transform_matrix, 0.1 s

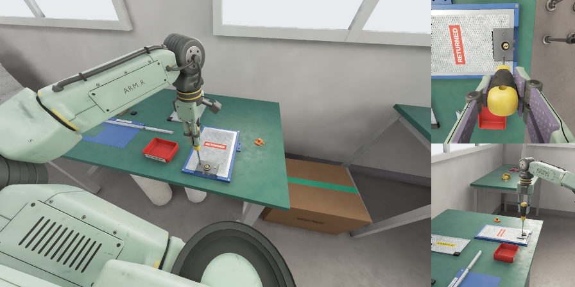R 561 166 191, 0 0 -100, -100 3 0, 31. Base. Head 13 47. Camera 233 18 531, 67 16 -73, 23 -97 0
matrix: -0.027 -1.000 0.000 0.561 -1.000 0.027 0.002 0.166 -0.002 0.001 -1.000 0.191; gripper: 0.031
base: 0.000 0.000 0.000
head: 0.231 0.818

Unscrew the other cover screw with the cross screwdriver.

matrix: 0.438 -0.899 -0.001 0.559 -0.899 -0.438 0.002 0.167 -0.002 0.000 -1.000 0.188; gripper: 0.022
